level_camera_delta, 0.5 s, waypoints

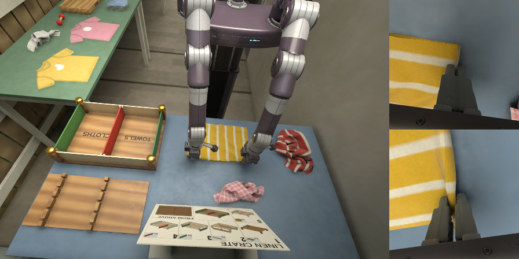R 47 821 386, 0 100 0, -6 0 -100, 10. L 306 821 368, 0 100 0, -6 0 -100, 2. Base. Camera 1644, 5 83 55, 100 -6 0

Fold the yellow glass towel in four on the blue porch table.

R499503480500500500518 L499502484500500500524 B500500500
